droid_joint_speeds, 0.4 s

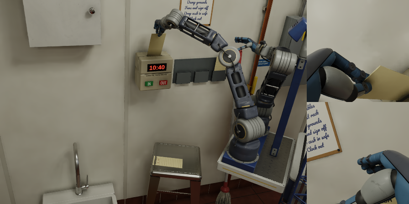R joints 70 -33 -10 141 96 66 -46, 424 -307 1446, 91 35 -21, 40 -84 37, 81, tips 13 -10 103, 18 89 104, 3 90 105, -11 90 102. L joints -32 28 -52 51 66 63 -49, 804 -24 1501, 37 -23 -90, -72 54 -44, 0, tips 12 -29 104, 20 -37 104, 5 -39 103, -9 -36 47. Torso joints 637. Camera 59 1446 1963, 40 -78 -48, -87 -48 6

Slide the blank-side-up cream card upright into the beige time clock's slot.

[0.00, 0.00, 0.00, 0.00, 0.00, 0.00, 0.00, 0.00, 0.000, 0.000, 0.000, 0.000, 0.000, 0.000, 0.000, 0.000, 0.000, 0.000, 0.000, 0.000, 0.02, 0.18, 0.07, -0.10, 0.03, -0.10, 0.04, 1.00, 0.000, 0.000, 0.000, 0.000, 0.000, 0.000, 0.000, 0.000, 0.000, 0.000, 0.000, 0.000, 0.000]
